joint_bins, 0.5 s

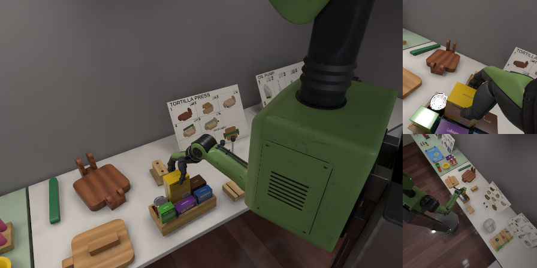R joints 3 0 104 -68 25, 514 -143 930, 8 25 -96, 94 -34 -1, 49, tips 15 14 125, 23 78 125, 6 78 125, -10 43 56. Torso joints 856. Base. Camera -21 373 1668, 50 -64 -59, -80 -60 -3

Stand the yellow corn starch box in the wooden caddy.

126 128 120 138 129 90 128 128 128 128 128 128 128 128 128 128 128 128 128 128 128 128
